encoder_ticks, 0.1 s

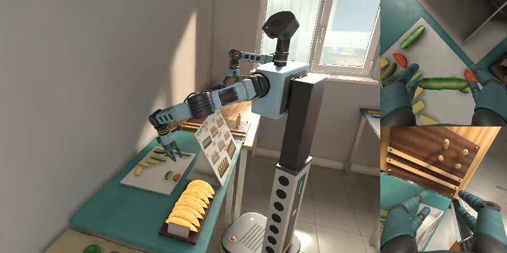R joints 91 52 -81 108 -86 99 8, 454 -199 1147, 0 0 -100, -67 -74 0, 53, tips 19 -35 131, 19 35 131, -19 35 131, -19 -35 131. L joints 62 86 -88 92 -73 69 160, 366 432 948, -10 -32 -94, -95 32 -1, 94, tips 19 56 131, 19 -54 132, -19 -59 131, -19 59 131. Torso joints 825. Base. Camera -494 1212 1629, 62 -66 -42, -72 -69 1
3080,2639,1126,3275,1064,3171,2142,53,19,-35,131,19,35,131,-19,35,131,-19,-35,131,2752,3025,1046,3097,1222,2833,3866,94,19,56,131,19,-54,132,-19,-59,131,-19,59,131,825,0,0,2048

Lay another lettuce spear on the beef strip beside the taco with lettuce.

3080,2638,1126,3274,1063,3171,2142,54,19,-35,131,19,35,131,-19,35,131,-19,-35,131,2740,3084,1051,3013,1290,2857,3802,93,19,56,131,19,-54,132,-19,-54,133,-19,54,132,825,0,0,2048
